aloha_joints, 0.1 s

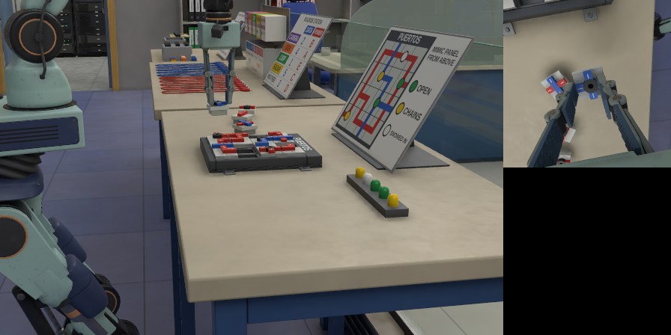R joints -2 23 10 110 -4 48 -67, 474 84 956, 0 1 -100, -99 15 0, 33. Torso joints 350. Base. Camera -114 -1401 1217, 40 88 -27, 91 -42 0
[-0.041, 0.395, 0.170, 1.915, -0.076, 0.835, -1.171, 0.24, 0.350, 0.000, 0.000, 0.000]

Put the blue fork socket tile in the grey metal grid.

[-0.008, 0.364, 0.092, 1.959, -0.036, 0.824, -0.996, 0.17, 0.350, 0.000, 0.000, 0.000]
